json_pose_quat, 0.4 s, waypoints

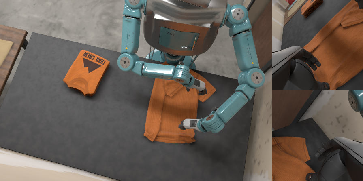R 371 139 114, 9 -3 -100, -3 100 -4, 46, tips 15 16 124, 21 78 126, 4 78 126. L 564 154 83, 3 16 -99, -4 99 16, 47, tips 15 -16 125, 21 -78 125, 4 -78 125. Base. Camera 876 -43 1528, -30 -8 -95, -21 98 -2
{"right": {"position": [0.371, 0.139, 0.114], "rotation": [0.043, -0.017, 0.999, -0.018], "gripper": 0.046, "thumb": [0.015, 0.016, 0.124], "index": [0.021, 0.078, 0.126], "middle": [0.004, 0.078, 0.126]}, "left": {"position": [0.564, 0.154, 0.083], "rotation": [0.017, -0.017, 0.997, 0.079], "gripper": 0.047, "thumb": [0.015, -0.016, 0.125], "index": [0.021, -0.078, 0.125], "middle": [0.004, -0.078, 0.125]}, "base": [0.000, 0.000, 0.000]}

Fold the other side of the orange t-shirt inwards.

{"right": {"position": [0.313, 0.245, 0.055], "rotation": [0.001, 0.001, 0.999, -0.034], "middle": [0.004, 0.078, 0.125]}, "left": {"position": [0.585, 0.170, 0.052], "rotation": [0.001, -0.001, 1.000, 0.006]}}
